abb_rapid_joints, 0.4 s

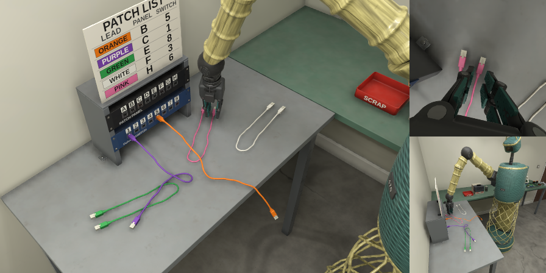R joints 127 8 -18 105 4 -19 71, 681 -468 40, 0 -15 -99, -100 3 0, 24. Torso joints 719. Base. Camera 496 615 1029, 14 -68 -72, -98 -18 -2
MoveAbsJ [126.8,7.9,-17.7,105.4,4.1,-19.4,71.4], vmax, fine, tool0;
g_MoveTo 24.2;
Set_torso [718.8];
Set_base [0.0,0.0,0.0];

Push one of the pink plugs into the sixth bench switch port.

MoveAbsJ [126.2,9.0,-16.9,105.0,4.1,-19.6,70.8], vmax, fine, tool0;
g_MoveTo 24.3;
